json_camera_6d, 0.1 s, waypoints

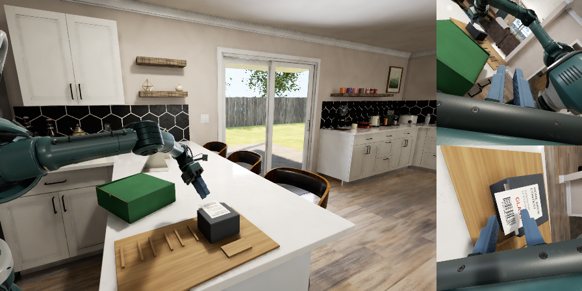R -54 193 804, 54 80 -28, 37 -52 -77, 35. L -678 37 989, 81 11 -58, -51 -36 -78, 14. Base. Camera 466, -1 -98 -20
{"right": {"position": [-0.054, 0.193, 0.804], "rotation": [0.759, -0.316, 0.569, 0.366, -0.516, -0.774], "gripper": 0.035}, "left": {"position": [-0.678, 0.037, 0.989], "rotation": [0.294, -0.925, 0.239, -0.509, -0.364, -0.780], "gripper": 0.014}, "base": [0.000, 0.000, 0.000]}

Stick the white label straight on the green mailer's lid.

{"right": {"position": [-0.054, 0.193, 0.807], "rotation": [0.766, -0.311, 0.562, 0.359, -0.518, -0.776], "gripper": 0.044}, "left": {"position": [-0.678, 0.037, 0.988], "rotation": [0.292, -0.925, 0.242, -0.510, -0.365, -0.779], "gripper": 0.014}, "base": [0.000, 0.000, 0.000]}
